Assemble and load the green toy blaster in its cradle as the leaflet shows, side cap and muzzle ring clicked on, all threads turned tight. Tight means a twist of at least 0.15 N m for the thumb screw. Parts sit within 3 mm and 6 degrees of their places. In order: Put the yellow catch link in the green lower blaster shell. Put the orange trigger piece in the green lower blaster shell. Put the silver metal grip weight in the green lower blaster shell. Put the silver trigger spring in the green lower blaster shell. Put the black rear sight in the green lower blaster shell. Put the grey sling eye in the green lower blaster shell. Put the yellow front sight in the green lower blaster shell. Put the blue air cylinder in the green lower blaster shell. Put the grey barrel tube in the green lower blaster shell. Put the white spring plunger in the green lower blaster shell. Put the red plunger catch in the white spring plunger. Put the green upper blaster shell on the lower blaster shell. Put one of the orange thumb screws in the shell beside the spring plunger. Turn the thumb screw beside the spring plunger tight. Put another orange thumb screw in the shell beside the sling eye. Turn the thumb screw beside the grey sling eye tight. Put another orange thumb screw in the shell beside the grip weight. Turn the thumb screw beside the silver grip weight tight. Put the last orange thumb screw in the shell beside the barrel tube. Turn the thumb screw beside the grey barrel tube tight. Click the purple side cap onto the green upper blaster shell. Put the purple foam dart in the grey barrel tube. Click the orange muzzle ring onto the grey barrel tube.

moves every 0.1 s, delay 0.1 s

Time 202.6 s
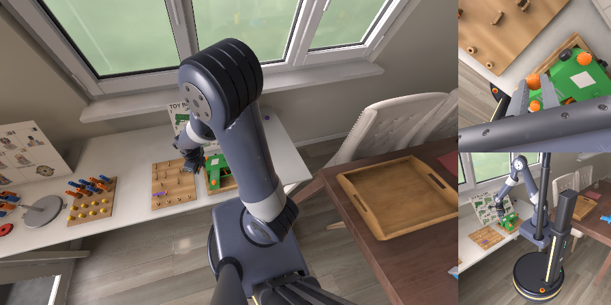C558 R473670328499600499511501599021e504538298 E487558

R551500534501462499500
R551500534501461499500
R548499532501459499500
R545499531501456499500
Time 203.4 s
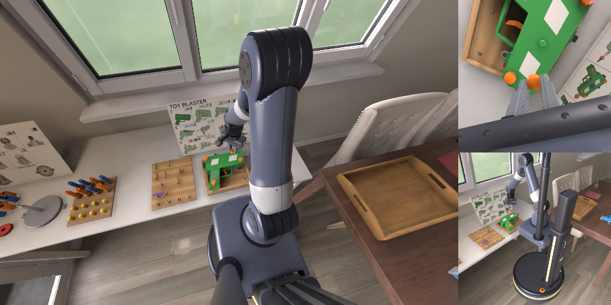C558 R510670352499600499411500546021e521539310 E487558

R521509515501476499500
R510515507500491499500
R502511502
hold
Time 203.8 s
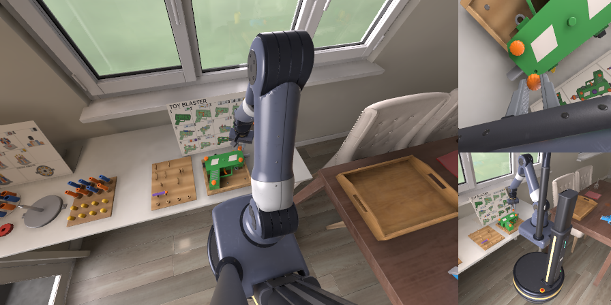C558 R518675358500600499402500518021e526542316 E487558

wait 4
R501500499
hold
hold
R500499499
hold
R500501499
R499506499500499500500
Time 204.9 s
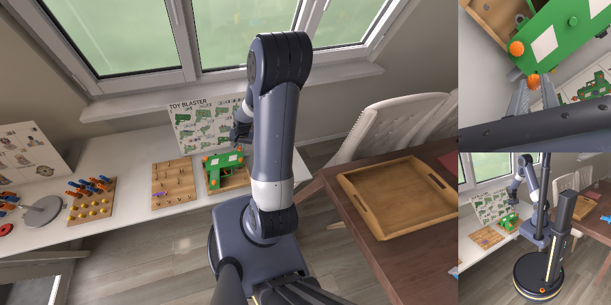C558 R518675358500600500402500518021e525542317 E487558

R498510499501498501500
R498509500
R500507500
R500507500
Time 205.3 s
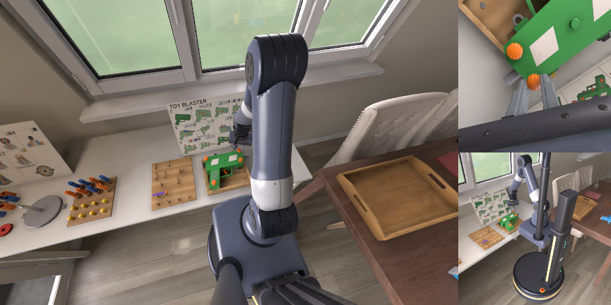C558 R517678357500600500401500516021e525544319 E487558

R500507499
R500504499
hold
hold
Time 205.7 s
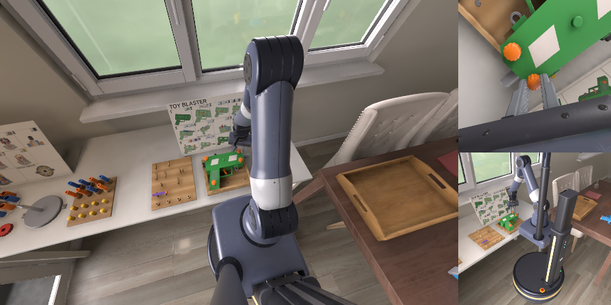C558 R517681358500600501401500517021e524546321 E487558

R501501498499525500500
R501501498499550500500
R500501498499559501500
R500501498500560501500
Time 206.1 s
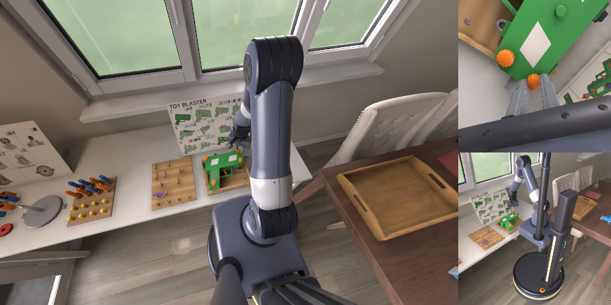C558 R517681358500600501414500551021e524546321 E487558

R500501499500561501500
R500500499500560501500
R500500499500560501500
R500500500500559501500
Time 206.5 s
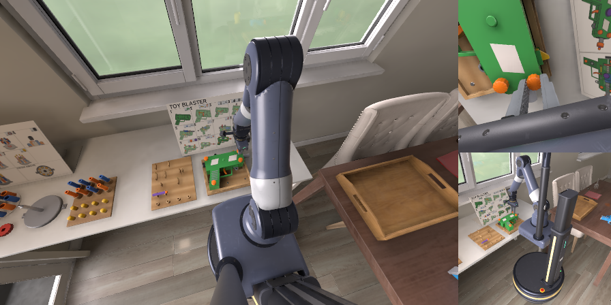C558 R517681357500600500486500599021e524546321 E487558

R500500500500559501500
R500500500500561501500
R500500500501561501500
R500500500501560501500
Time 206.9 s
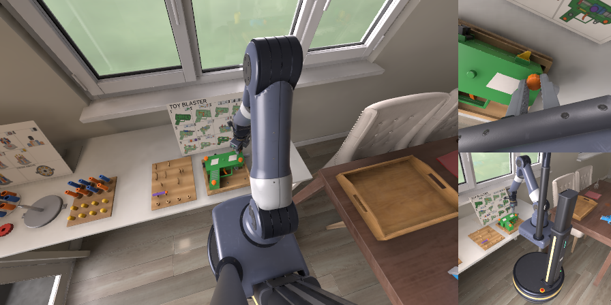C558 R517681357501600500569500572021e524546321 E487558

R500500500501560501500
R500500500500560501500
R501500500500560501500
R501500500501559501500
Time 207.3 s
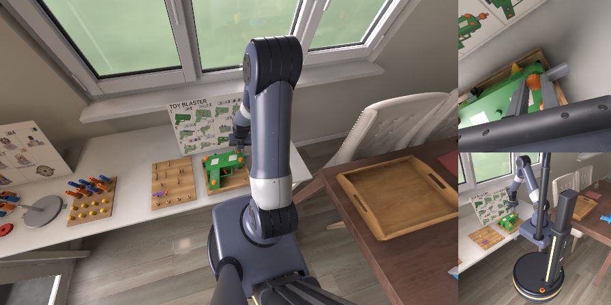C558 R517681357500600500598499479021e524546321 E487558

R501500500501559501500
R500500500501560501500
R501499499501559501500
R501499499500559501500
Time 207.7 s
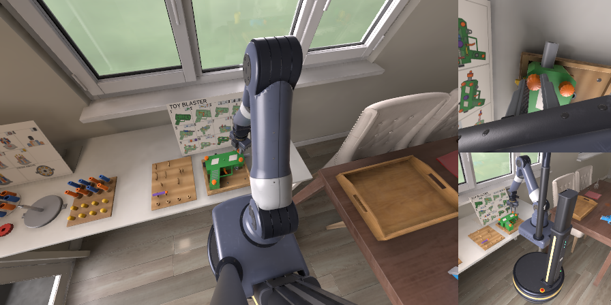C558 R517681358500600500555500416021e524546321 E487558

R501500499500559501500
R501500499500556501510
R501499499501534500508
R501499499501512500500
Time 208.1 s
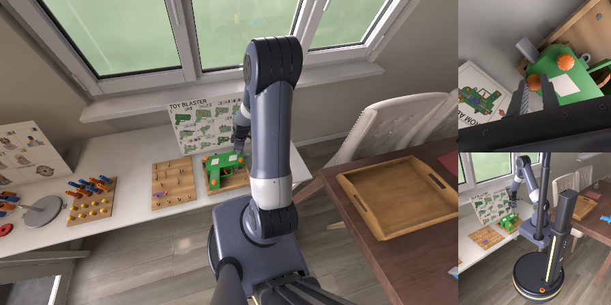C558 R517681358500600500471500404021e524546321 E487558

hold
R501499499500500500500
hold
R500500500500496500500
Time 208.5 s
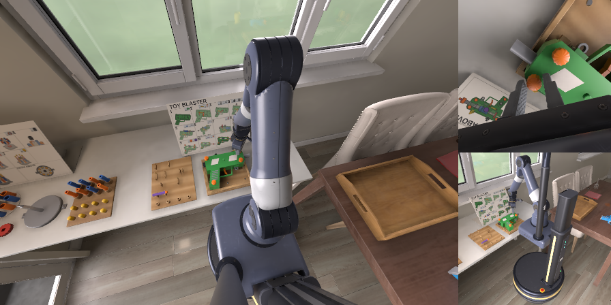C558 R517681357500600500460500408029e524546321 E487558

R500500500500475500500
R500499499500452500500
R501499499500442500500
R501500499500441500500
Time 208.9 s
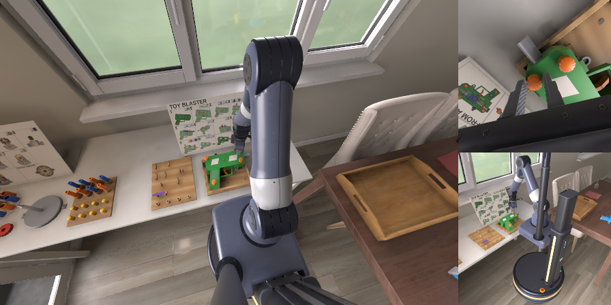C558 R517681357500600500508500400029e524546321 E487558

R500500500500441500500
R500500500501441499500
R501499500501440499500
R501499499500440500500
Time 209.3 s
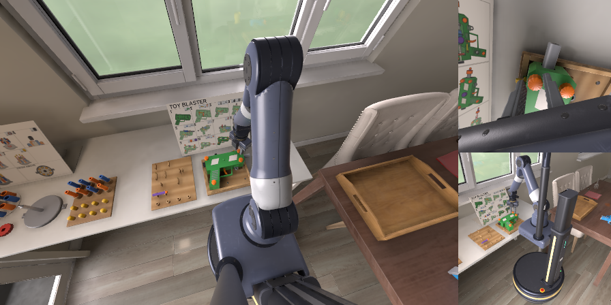C558 R517681358500600500583500444029e524546321 E487558

R500499499500440500500
R500500499500440499500
R501500500500440499500
R501500500500440499500
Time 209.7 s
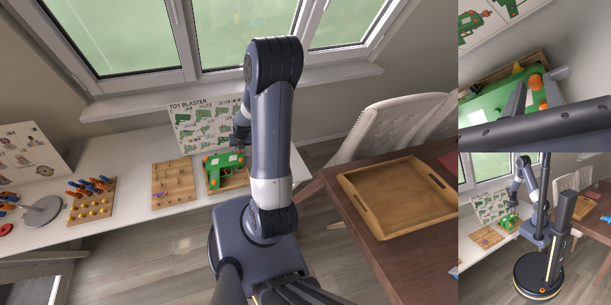C558 R517681357500600500596500530029e524546321 E487558

R500499499500440499500
R500499499500440500500
R501500500500441500500
R501500500500440499500
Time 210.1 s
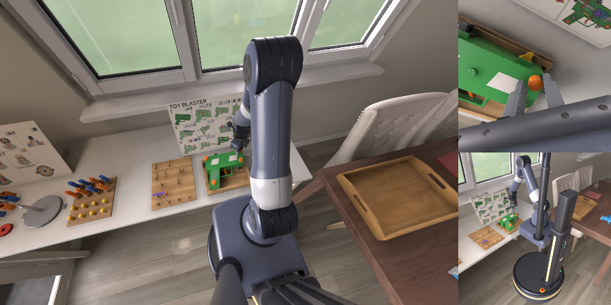C558 R517681357500600500546500589029e524546321 E487558

R500500499500440499500
R500499499500441500500
R501499500500440500500
R501499500501440500500
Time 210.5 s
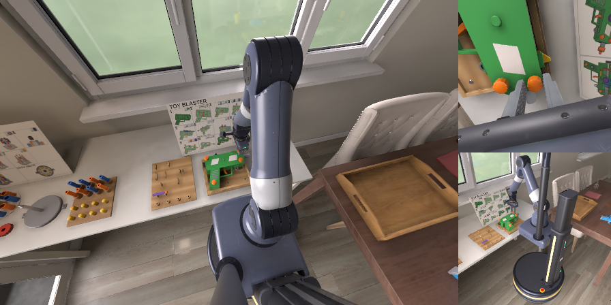C558 R517681357500600500460500592029e524546321 E487558

R500500499501440500500
R500500499500444499483
R500500500500466499500
R501499500500488500500
